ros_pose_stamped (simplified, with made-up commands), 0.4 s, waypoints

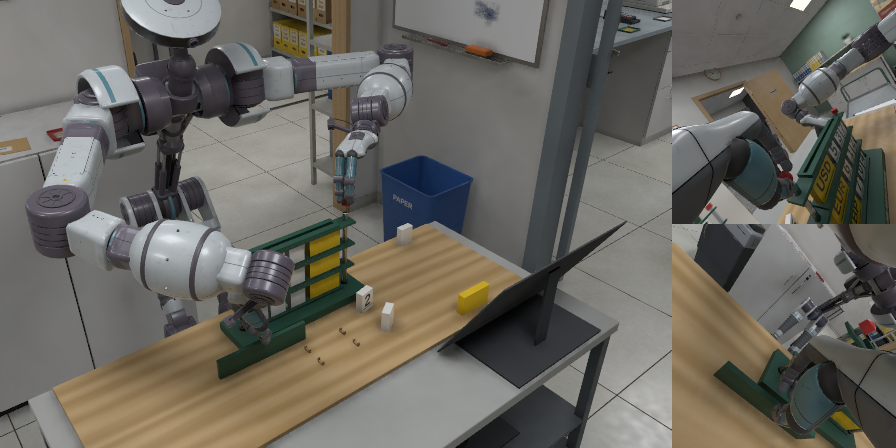R 730 -159 92, 0 24 -97, -100 0 0, 18, tips 22 38 154, 29 77 154, 5 77 155. L 622 157 274, 34 -38 -86, -56 66 -51, 10, tips 21 -41 153, 30 -72 155, 6 -72 154. Base. Camera 1683 -666 988, -69 52 -51, 60 80 0
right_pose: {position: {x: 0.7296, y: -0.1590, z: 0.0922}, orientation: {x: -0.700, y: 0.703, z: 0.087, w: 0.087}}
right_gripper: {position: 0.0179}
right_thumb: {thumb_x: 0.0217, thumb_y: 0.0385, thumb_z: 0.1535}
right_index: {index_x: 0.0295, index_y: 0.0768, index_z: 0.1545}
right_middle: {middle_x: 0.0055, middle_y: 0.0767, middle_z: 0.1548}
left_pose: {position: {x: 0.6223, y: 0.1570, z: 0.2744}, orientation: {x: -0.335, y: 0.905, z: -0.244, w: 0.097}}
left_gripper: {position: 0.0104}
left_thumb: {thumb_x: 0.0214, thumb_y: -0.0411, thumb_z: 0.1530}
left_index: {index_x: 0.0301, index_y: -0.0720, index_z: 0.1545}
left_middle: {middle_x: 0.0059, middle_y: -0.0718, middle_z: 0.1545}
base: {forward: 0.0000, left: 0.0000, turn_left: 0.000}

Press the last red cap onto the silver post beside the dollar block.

right_pose: {position: {x: 0.7276, y: -0.1598, z: 0.0563}, orientation: {x: -0.700, y: 0.704, z: 0.087, w: 0.087}}
right_gripper: {position: 0.0156}
right_thumb: {thumb_x: 0.0217, thumb_y: 0.0405, thumb_z: 0.1535}
right_index: {index_x: 0.0295, index_y: 0.0758, index_z: 0.1545}
right_middle: {middle_x: 0.0055, middle_y: 0.0747, middle_z: 0.1548}
left_pose: {position: {x: 0.6261, y: 0.1545, z: 0.2604}, orientation: {x: -0.332, y: 0.910, z: -0.224, w: 0.107}}
left_gripper: {position: 0.0000}
left_thumb: {thumb_x: 0.0227, thumb_y: -0.0524, thumb_z: 0.1498}
left_index: {index_x: 0.0296, index_y: -0.0661, index_z: 0.1527}
left_middle: {middle_x: 0.0063, middle_y: -0.0676, middle_z: 0.1526}
base: {forward: 0.0001, left: 0.0001, turn_left: 0.000}
